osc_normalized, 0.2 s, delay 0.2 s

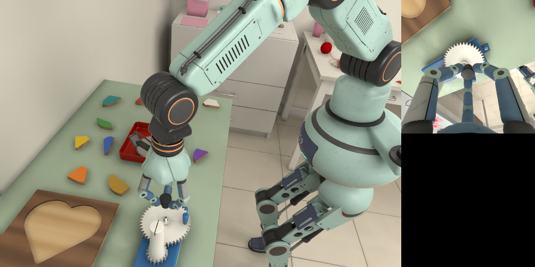R 497 326 99, 1 0 -100, -93 -38 -1, 21, tips 0 -19 146, 16 9 146, -16 9 146. Base. Camera 470 730 606, -6 -78 -62, -100 1 9

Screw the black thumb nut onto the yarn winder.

[0.000, 0.004, -0.010, 0.002, 0.002, 0.009, 0.91, 0.000, 0.000, 0.000, 0.000, 0.000, 0.000, 0.000, 0.000, 0.000, 0.000, 0.000, 0.000]
